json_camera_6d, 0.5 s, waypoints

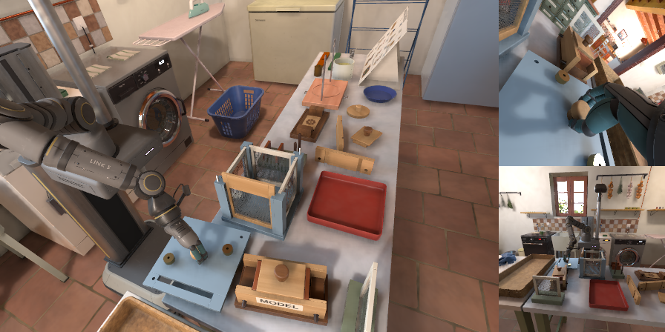R -135 229 682, 16 79 60, 63 38 -67, 18, tips 13 24 104, 20 57 105, 6 52 105. Base. Camera 659, -10 -73 -67
{"arm": {"position": [-0.135, 0.229, 0.682], "rotation": [0.757, -0.483, 0.440, 0.634, 0.383, -0.671], "gripper": 0.018, "thumb": [0.013, 0.024, 0.104], "index": [0.020, 0.057, 0.105], "middle": [0.006, 0.052, 0.105]}, "base": [0.000, 0.000, 0.000]}

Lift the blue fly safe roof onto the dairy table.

{"arm": {"position": [-0.133, 0.245, 0.697], "rotation": [0.761, -0.483, 0.434, 0.629, 0.382, -0.678], "gripper": 0.003, "thumb": [0.013, 0.036, 0.101], "index": [0.019, 0.051, 0.104], "middle": [0.005, 0.045, 0.102]}, "base": [0.000, 0.000, 0.000]}
